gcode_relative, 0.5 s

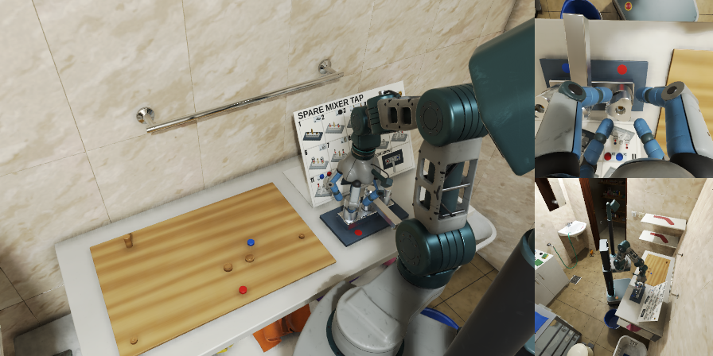R 215 -371 117, 0 0 -100, 97 25 0, 54, tips 0 -37 157, 37 0 157, 0 36 157, -36 0 157. Base. Camera 55 463 916, 34 -66 -67, -88 -47 2

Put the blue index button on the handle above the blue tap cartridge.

G91 G1 X29.1 Y28.2 Z21.9 A-0.1 B-0.1 C-2.5 S53.8
